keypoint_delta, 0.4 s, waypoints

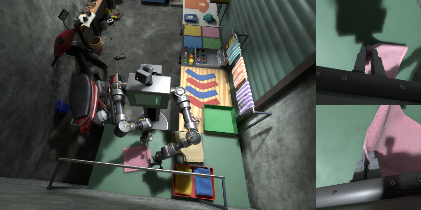R -70 1408 336, 9 82 -57, -70 -36 -62, 8. L -38 1410 158, -44 85 -29, -87 -48 -10, 12. Base. Camera 2278, 2 88 48, 100 -2 0

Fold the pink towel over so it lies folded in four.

R458460489506501505507512516 L459463494510504499502498497 B500500500
